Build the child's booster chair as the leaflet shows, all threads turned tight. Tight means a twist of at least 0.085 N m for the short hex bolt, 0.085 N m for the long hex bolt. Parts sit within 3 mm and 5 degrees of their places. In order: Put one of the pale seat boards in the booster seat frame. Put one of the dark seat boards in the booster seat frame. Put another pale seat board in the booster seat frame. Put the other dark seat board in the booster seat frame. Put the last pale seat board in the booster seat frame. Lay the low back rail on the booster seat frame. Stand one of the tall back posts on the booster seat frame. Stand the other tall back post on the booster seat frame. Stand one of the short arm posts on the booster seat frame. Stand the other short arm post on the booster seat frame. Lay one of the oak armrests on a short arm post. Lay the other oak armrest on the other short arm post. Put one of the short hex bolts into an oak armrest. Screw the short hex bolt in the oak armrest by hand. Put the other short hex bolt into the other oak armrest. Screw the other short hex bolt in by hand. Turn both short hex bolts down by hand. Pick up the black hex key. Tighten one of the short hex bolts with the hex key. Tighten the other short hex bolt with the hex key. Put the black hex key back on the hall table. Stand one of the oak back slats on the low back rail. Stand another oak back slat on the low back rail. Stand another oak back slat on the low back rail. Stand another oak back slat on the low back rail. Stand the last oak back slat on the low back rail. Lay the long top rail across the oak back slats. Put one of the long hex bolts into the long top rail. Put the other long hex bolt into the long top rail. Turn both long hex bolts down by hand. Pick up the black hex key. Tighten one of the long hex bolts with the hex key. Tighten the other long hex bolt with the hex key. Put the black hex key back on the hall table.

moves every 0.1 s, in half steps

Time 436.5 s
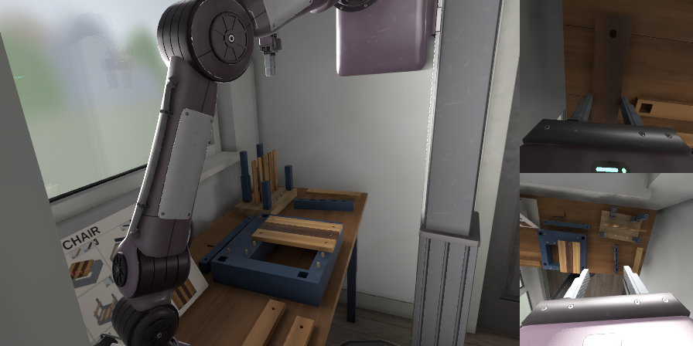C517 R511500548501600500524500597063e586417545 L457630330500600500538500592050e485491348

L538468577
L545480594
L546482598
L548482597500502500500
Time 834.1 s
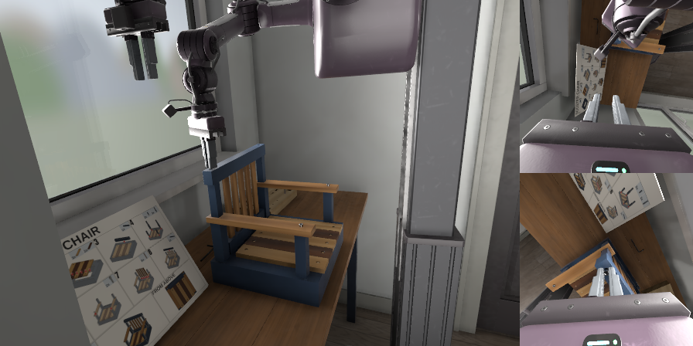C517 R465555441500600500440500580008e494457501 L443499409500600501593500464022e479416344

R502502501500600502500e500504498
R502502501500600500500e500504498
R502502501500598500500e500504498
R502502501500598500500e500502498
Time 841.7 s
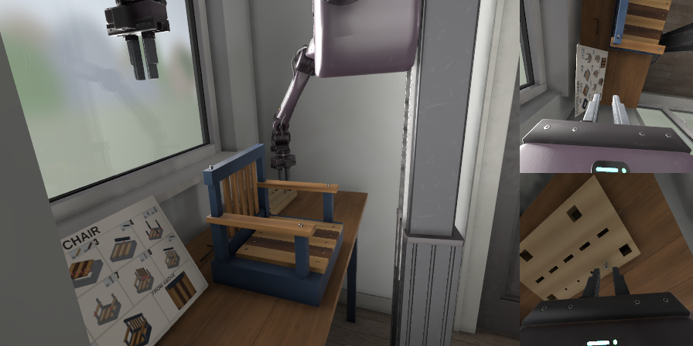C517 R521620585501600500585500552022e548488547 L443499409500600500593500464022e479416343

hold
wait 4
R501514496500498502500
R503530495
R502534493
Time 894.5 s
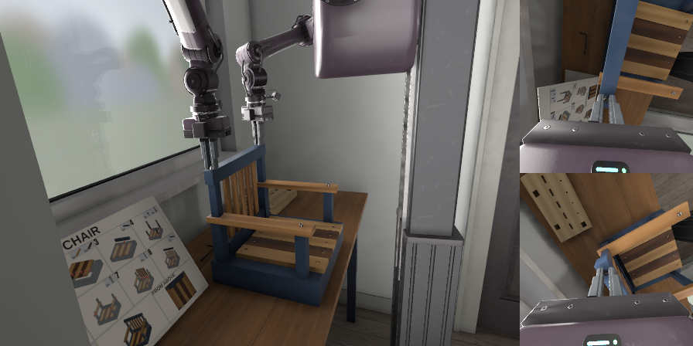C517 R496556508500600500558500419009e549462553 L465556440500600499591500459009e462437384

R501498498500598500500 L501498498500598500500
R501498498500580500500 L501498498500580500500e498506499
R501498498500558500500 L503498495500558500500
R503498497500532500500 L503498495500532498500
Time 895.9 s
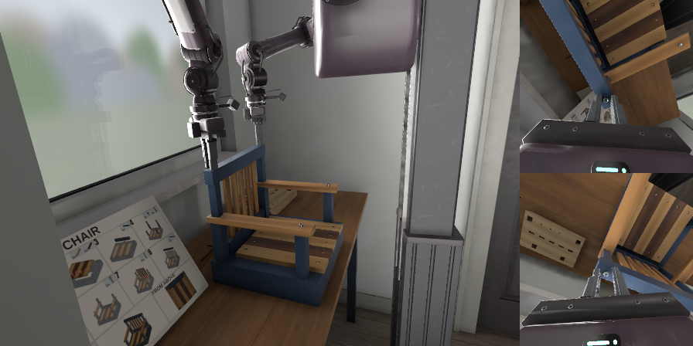C517 R496556508500600499507499400022e550463553 L465556440500600499556500417022e462437384

hold
R499488496 L501490498
R500468498e498484500 L501472496
R498442499e500464500 L486464493
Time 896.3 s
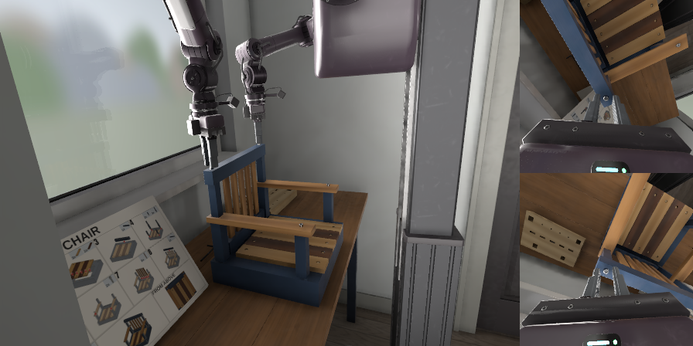C517 R496553509500600499507499400022e550462553 L465553440500600499556499417022e463435383

R495418497e496444499 L463472491e499496480
R483406498500502500500e490432494 L439488487e491520473
R469402502e484428487 L421506483e489528482
R456404507500504500500e478422479 L425516482
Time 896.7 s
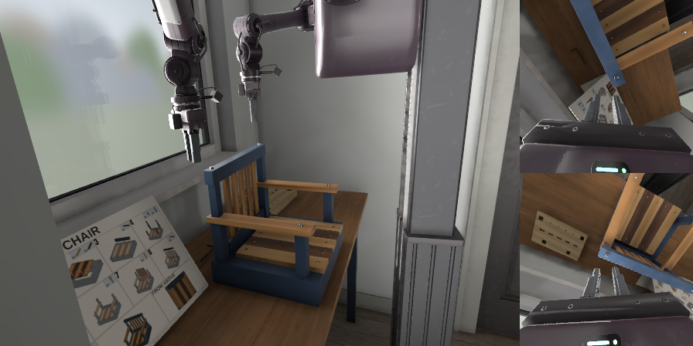C517 R494536509500600499506499400022e549448552 L455550439500600500556500417022e462437378

R445408510500506500500e473422474 L445514487
R439416511500506500500e464420464 L471508493
R433422513500506500500e458420455 L491500496
R429424512500506500500e456426449
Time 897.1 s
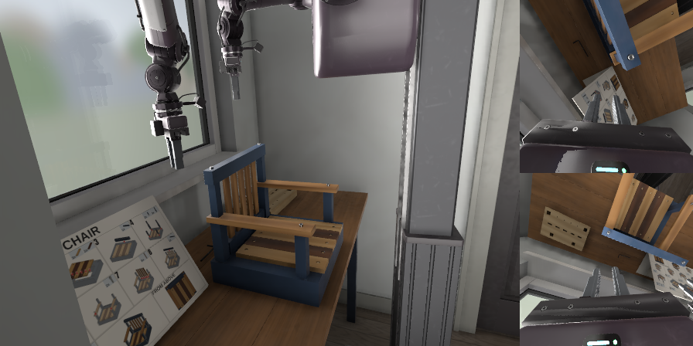C517 R478515512500600499502499400022e543430545 L444553437500600499556499417022e461439378

R429428512502506500500e453438446
R437438510e457458453
R454456506500504500500e466472465
R474474503e479480474
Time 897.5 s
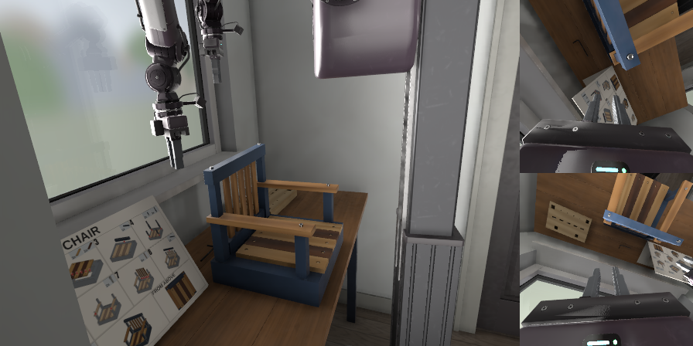C517 R465503515500600499498499400022e535420536 L444553436500600499556500417022e461439378

R492488502
R502496500500500502500
hold
hold
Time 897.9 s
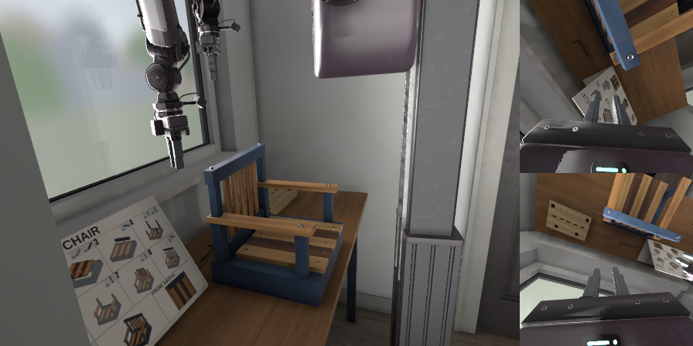C517 R463500516500600499497499400022e535418535 L444553437500600499556500417022e461439378

hold
hold
R501500498 L500500498
hold
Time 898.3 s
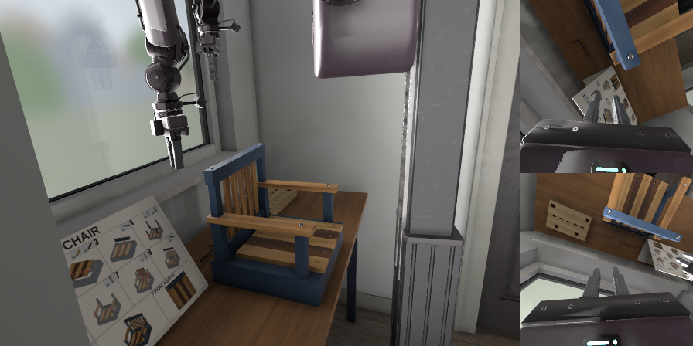C517 R463500515500600499497499400022e535419535 L444553437500600499556500417022e461439378

L504500499
hold
hold
B500500499
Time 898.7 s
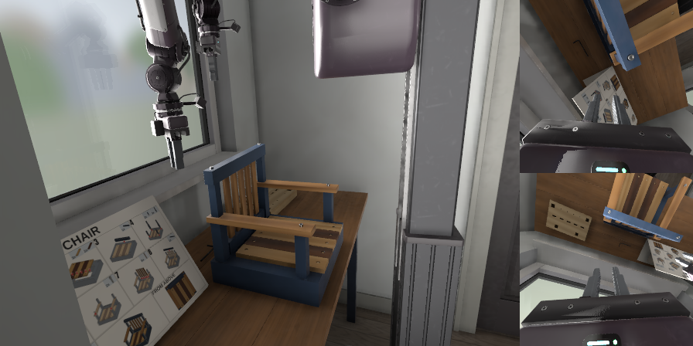C517 R463500516500600499497499400022e535419535 L444553437500600499556500417022e461439378

B502498491
B505495477
B508492462
B511490449
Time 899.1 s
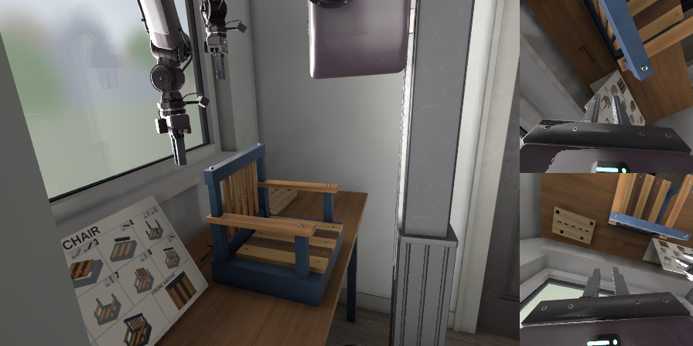C517 R469500526500600500489500401022e541419539 L444553449500600500549500413022e457439388

B513487439
B514486433
B514485433
B513486436
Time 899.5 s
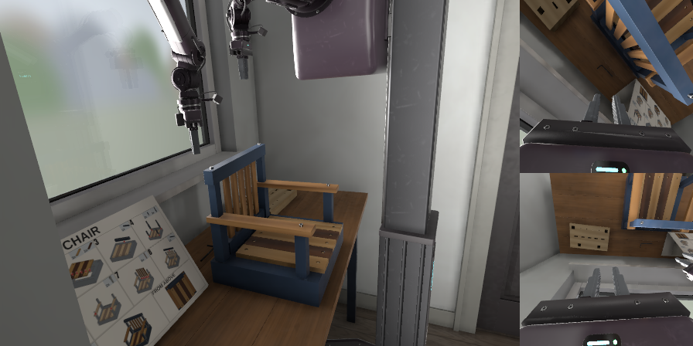C517 R486501550500600499471499404022e561419549 L447553479500600499532499405022e449439418

L502496493 B512488443
B510491453
B507493466
B503496482
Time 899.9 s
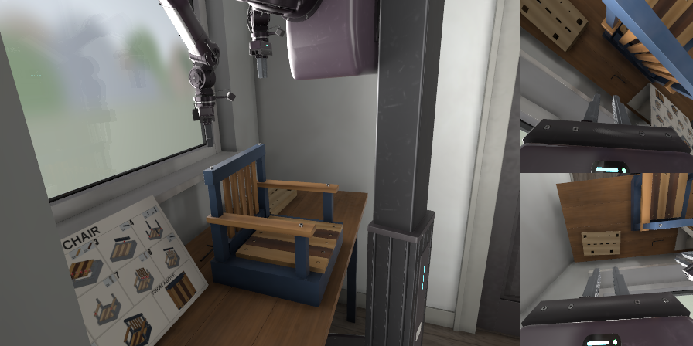C517 R505501567499600499457499410022e578418554 L455553503500600499517499401022e447439440

R498498492
hold
hold
hold
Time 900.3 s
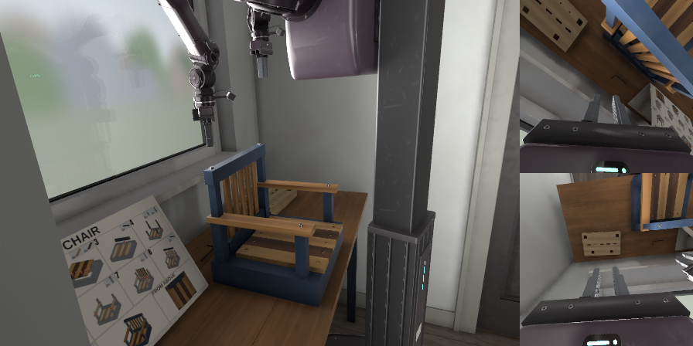C517 R505500566500600500457499410022e579418554 L455553502500600500517500401022e447439441

hold
hold
hold
hold
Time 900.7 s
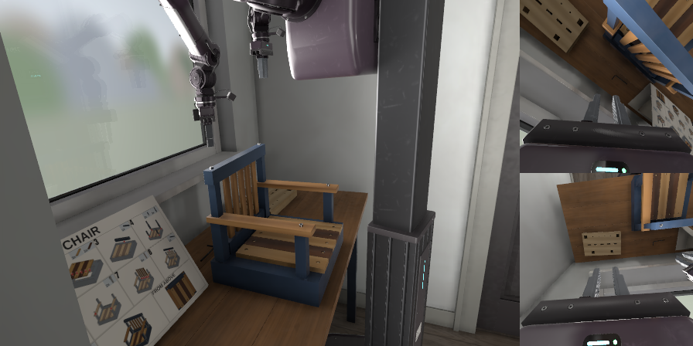C517 R505501567500600499457499410022e579419554 L455553503500600499517499401022e447439442

hold
hold
L497506488500492500497
L495514481500484500500e487526489
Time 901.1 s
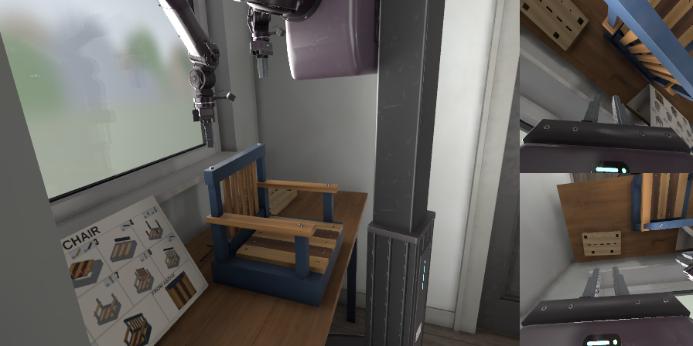C517 R505500566500600499457499410022e579419554 L455553502500600499520500402022e447439441

L493524473500476500500e478538477
L491530465502470500500e479536474
L488532462500466500500e484528477
L490532461500464500500e486528479
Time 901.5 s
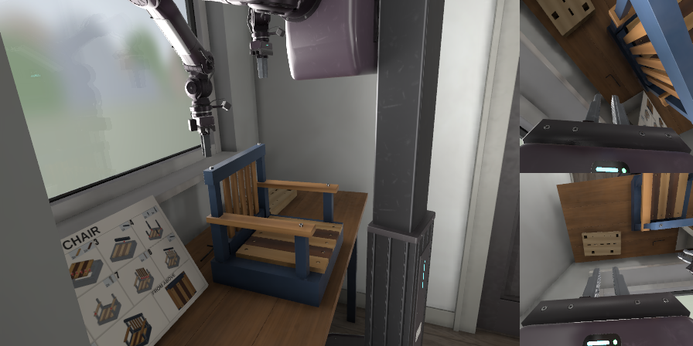C517 R505501566500600499457499410022e579419555 L452561494500600499544499410019e442446436

L490532461500464500500
L490532461500466500500
L488536462500466500500e486538470
L488540462500466500500e485550465
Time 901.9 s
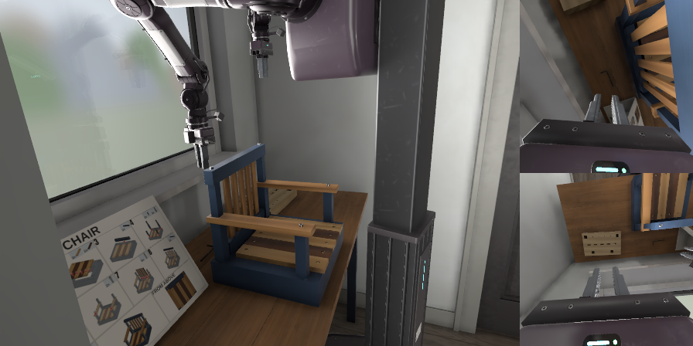C517 R505501566500600499457499410022e579419554 L450569486500600499566499425019e439453429

L488544462502466501500e485562458
L488550462502464501500e492556467
L488560462500464500500e498550478
L489568464500466500500
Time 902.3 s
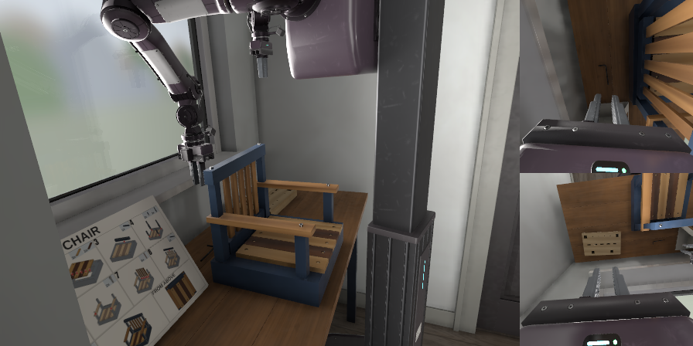C517 R505500566500600499457499410022e579418555 L446581478500600500584500446019e437464421

L492582467500470500500
L493592473500474500500
L496596483502482501500e514570507
L499598490502490501500e520574513
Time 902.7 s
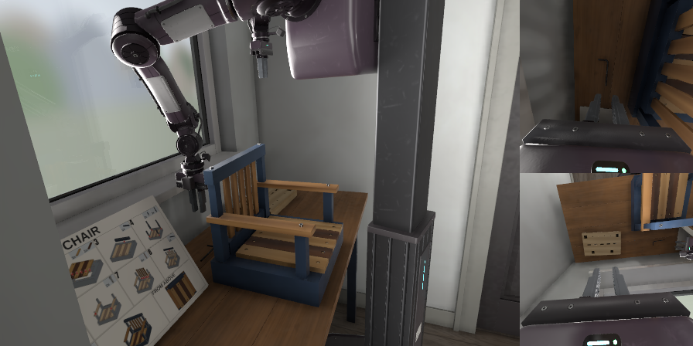C517 R505501566500600499457499410022e579418555 L445599474500600500592500460019e438478420

L500598494e527572526
L501598498e534570535
L502596500
L502588500500500500500
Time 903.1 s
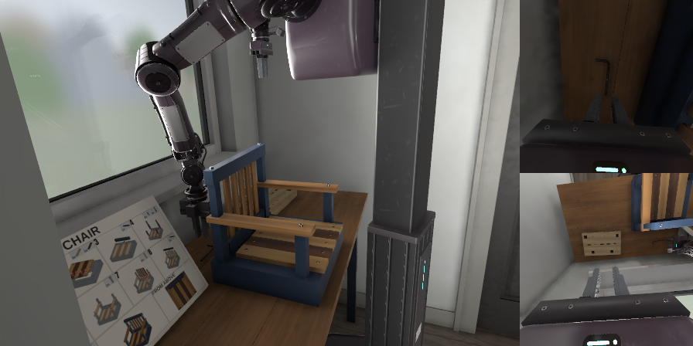C517 R505500566500600499457499410022e579419554 L445624473500600500592500462019e446493426

L502566500
L501544498
L500522498
hold
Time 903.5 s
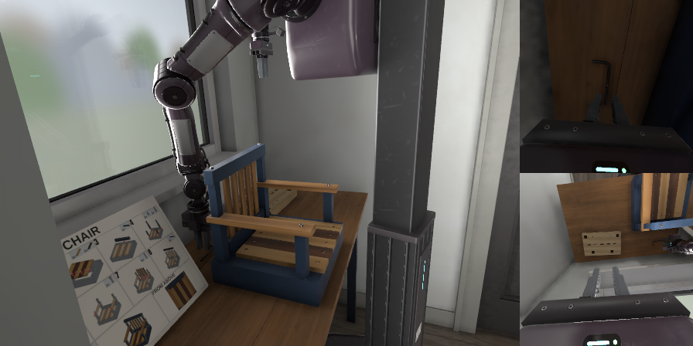C517 R505500566500600499457499410022e579419554 L445633473500600500592500462019e452501431

hold
hold
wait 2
L502496500
hold
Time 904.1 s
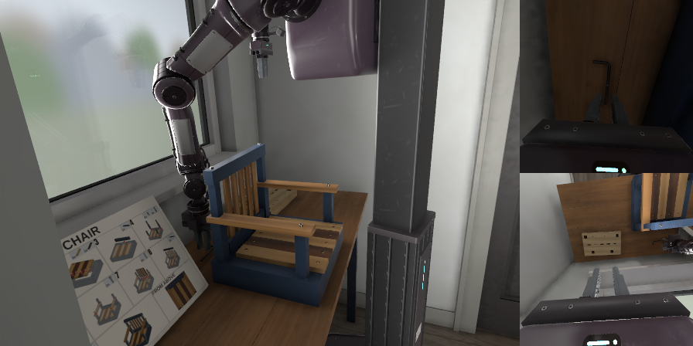C517 R505501566500600499457499410022e579419554 L445633473500600500592500462019e452501431

hold
hold
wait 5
L504516499
L504532499
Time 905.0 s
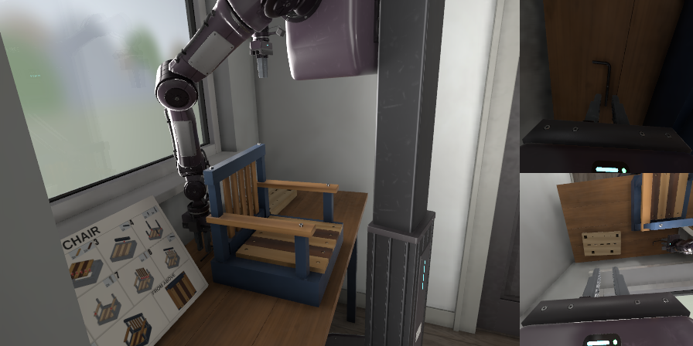C517 R505500566500600499457499410022e579419554 L445636473500600500592500462019e453502431

L506534499
L501526498
L501516498
hold
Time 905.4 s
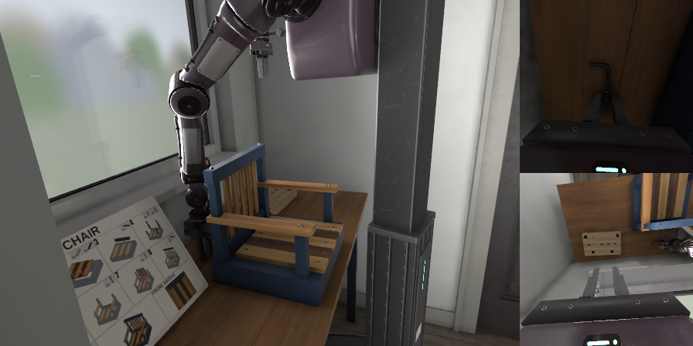C517 R505501566500600499457499410022e579419554 L445641473500600500592500462019e459508434

hold
L501498498500502500481
hold
hold
hold
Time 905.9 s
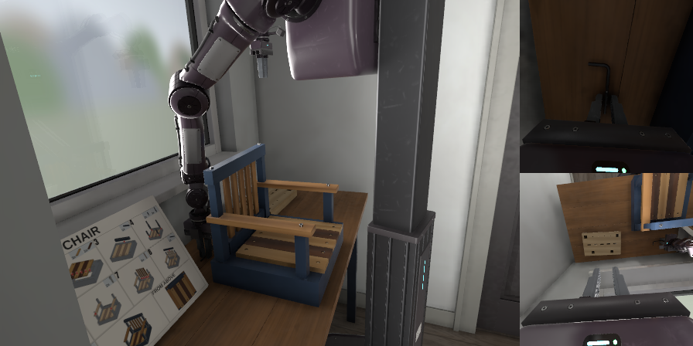C517 R505501566500600499457499410022e579419554 L445641473500600500592500461008e459508434

hold
hold
L500494498
R499500490502492500500 L500478498
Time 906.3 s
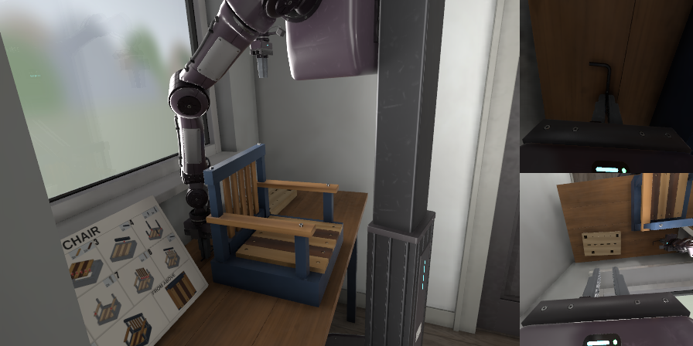C517 R505501566500600499457499410022e579419554 L445641473500600500592500461004e459507434

R497500482506484500500 L500456498
R494498475508476500500 L501430498
R492498469510468499500 L503410495
R490498468513466501500 L501400496
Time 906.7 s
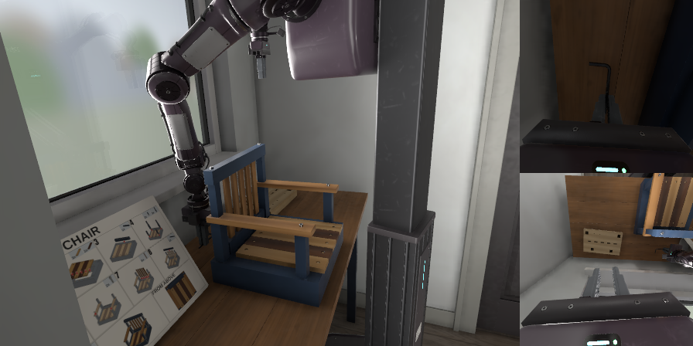C517 R503501562500600505473505404022e577417553 L445626473500600500592500461004e448496428

R492498467511466501500 L501398498
R492498467510464499500 L502396500
R492500469513464501500e484484486 L502394500
R490500469511466501500 L501396498
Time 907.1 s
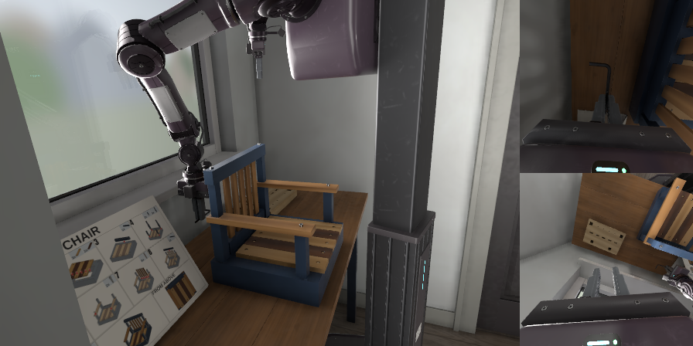C517 R501501555497599514500514401022e576414551 L445603473500600500592500461004e439481419

R490498468511466501500 L501396498
R491498465511466503500 L501396498
R490500468511466503500 L502394500500498500500
R490500468511464503500 L508396500499496496500
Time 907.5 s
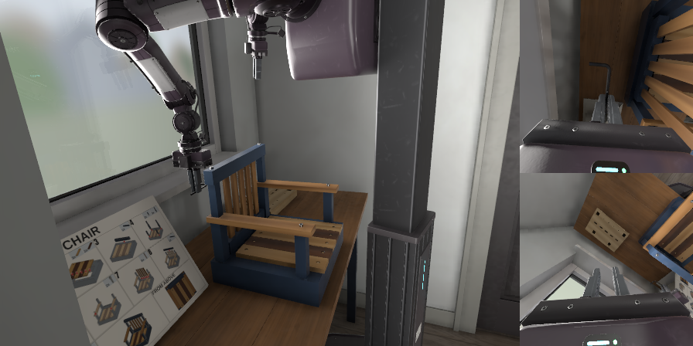C517 R498501548491597521526522406022e575412549 L445580473500600501592500461004e436469412

R490498468509464504500 L513396501500492492500
R490498468509466504500e496490491 L521398501501486487500
R490498468510466506500e496490491 L528400503499482482500e499460480
R489500466510464506500e499494494 L534408506500478477500e500466484
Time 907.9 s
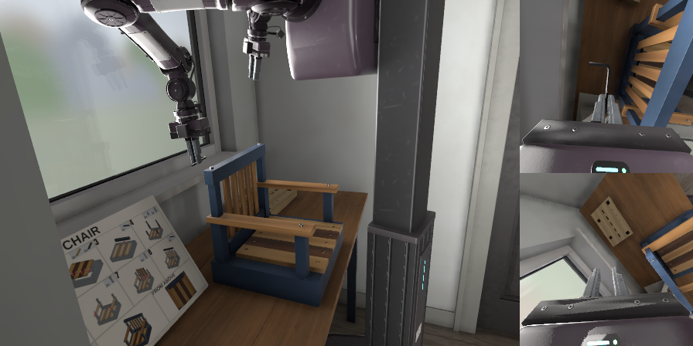C517 R495501542483596524547529416022e574410547 L448560473507600501595494469004e435459405

R489500466508464506500e499496496 L539416507500474475500
R489498466508466508500 L541426506502474475500
R489498466508466508500 L539434507502474475500
R489498466506466509500 L539442507502474475500
